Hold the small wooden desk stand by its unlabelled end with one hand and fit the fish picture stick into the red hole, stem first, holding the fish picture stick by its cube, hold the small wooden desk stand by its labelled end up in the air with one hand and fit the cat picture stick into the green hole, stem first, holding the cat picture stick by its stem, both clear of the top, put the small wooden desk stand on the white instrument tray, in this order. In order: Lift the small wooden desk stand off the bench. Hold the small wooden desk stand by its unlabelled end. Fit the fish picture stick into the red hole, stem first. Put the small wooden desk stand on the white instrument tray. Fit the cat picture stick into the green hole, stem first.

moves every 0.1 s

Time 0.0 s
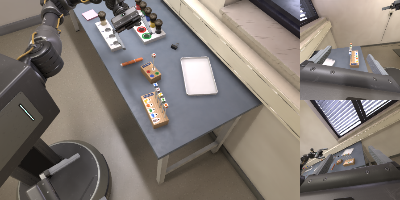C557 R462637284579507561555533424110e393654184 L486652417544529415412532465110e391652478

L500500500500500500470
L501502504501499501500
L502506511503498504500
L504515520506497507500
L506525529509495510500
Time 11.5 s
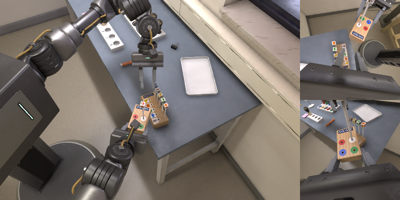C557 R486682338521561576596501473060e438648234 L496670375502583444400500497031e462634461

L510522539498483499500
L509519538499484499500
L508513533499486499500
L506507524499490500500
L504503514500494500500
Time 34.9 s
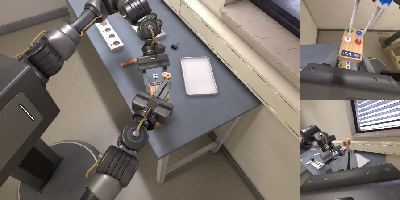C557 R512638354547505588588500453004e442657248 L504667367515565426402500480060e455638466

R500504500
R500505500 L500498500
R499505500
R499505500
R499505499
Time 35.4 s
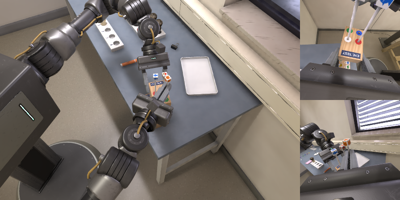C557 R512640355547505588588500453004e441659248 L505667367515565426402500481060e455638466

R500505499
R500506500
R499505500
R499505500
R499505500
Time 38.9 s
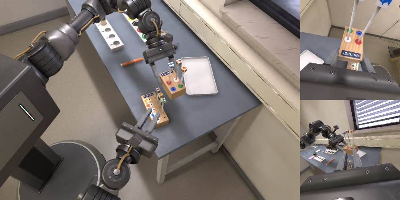C557 R500645332548505588588500452018e432667227 L516668382535566433411500454060e450640468

R490499481 L525521530499481500500
R495500492 L525525530499481500500
L524526530500481499500
L523526530500481499500
L522525530499481500500
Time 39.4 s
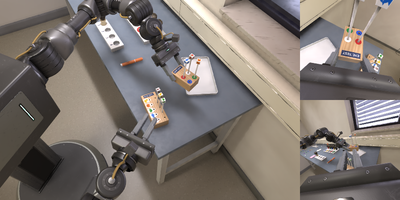C557 R498645328547505588588500453018e430667222 L530681398556565449433500426060e444644472

L522525530499481500500e494507501
L522525530500481499500
L523525529500481499500
L522526530500481500500
L522524530500481499500
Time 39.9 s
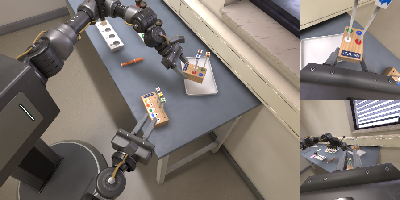C557 R498645328547505588588500453018e430667222 L542695414570565471462499407060e443646472

L522522531500481499500
L522521531500482499500
L519521527500484499500
L513521519500488499500
L507521511500493500500
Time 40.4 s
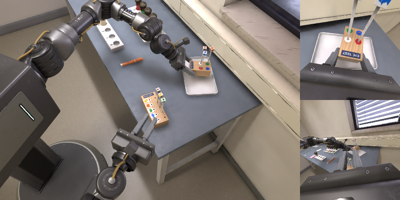C557 R498646329547505588588500453018e430667223 L551707428576565491489499401060e448645470

L503516504
L500511501
L499505499
hold
L500499499
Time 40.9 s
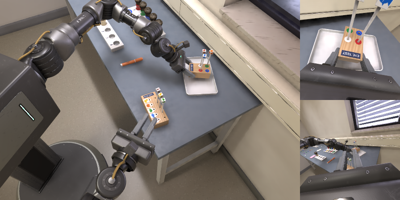C557 R498645329547505588588500453018e430667223 L552711428576565492490499400060e450645469

hold
hold
hold
L500500500
L500502499
L499504499500500499500
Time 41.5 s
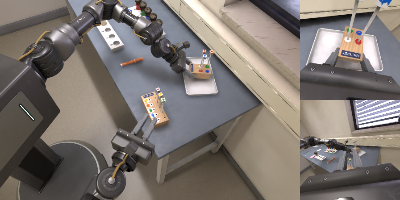C557 R498645328547505588588500453018e430667222 L552712428576565492490499400060e450645468

L499504500
L500504500
L500504500
L500504500
L499504500
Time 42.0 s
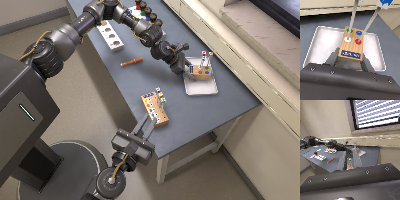C557 R498646328547505588588500453018e430667223 L552715428576564492490499400060e451645468

L499504500
L499504500
L500504500
L500503499
L500500500
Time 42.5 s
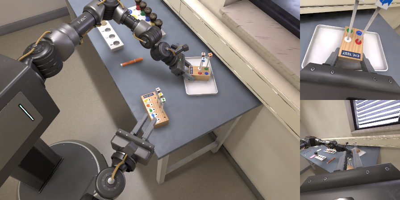C557 R498645328547505588588500453018e430667223 L552716428576564493491500400060e452646468

hold
hold
hold
hold
hold
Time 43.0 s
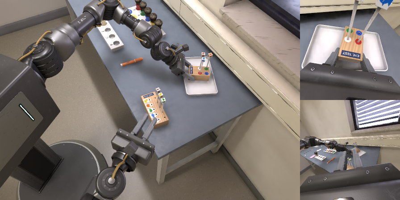C557 R498645328547505588588500453018e430667222 L552716428576564492490500400060e452646468

L499500499500500500518
hold
hold
hold
L500499500
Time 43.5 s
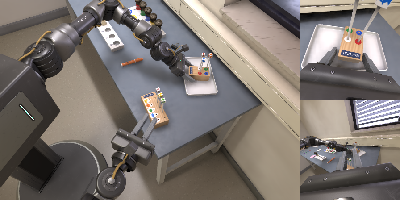C557 R498645328547505588588500453018e430667222 L552717428576564492490500400078e452646468

hold
hold
L497497500
L492493501
L486487502
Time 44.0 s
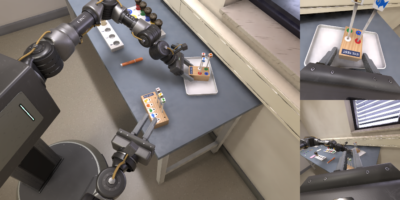C557 R498646328547505588588500453018e430667223 L550715429576564492490499400078e450646469

L481482502
L481475502
L484467501
L489460500
L493457500
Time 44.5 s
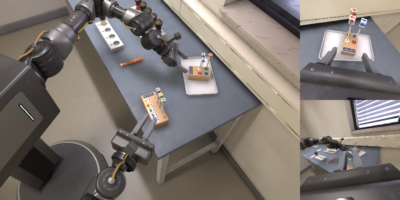C557 R498645328547505588588500453018e430667223 L541698429576564492490500400078e440646473

L495465500
L497476500
L499488500
hold
hold
hold
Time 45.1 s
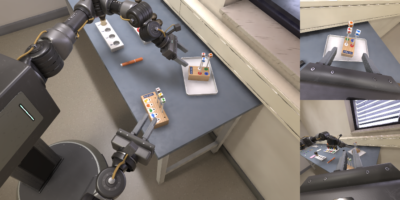C557 R498645328547505588588500453018e430667223 L540689429576564492490500400078e439645474

L500500500
hold
L500501500
hold
hold
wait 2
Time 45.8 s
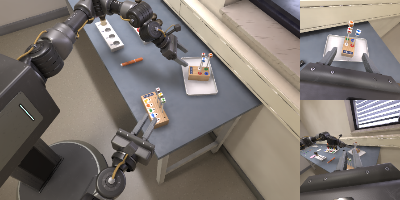C557 R498645328547505588588500453018e430667223 L540690429576564492490500400078e439645474

hold
hold
hold
hold
hold
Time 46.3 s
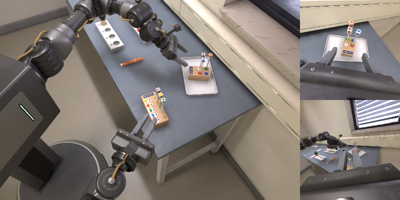C557 R498645328547505588588500453018e430667222 L540690429576564492490500400078e439645474

done
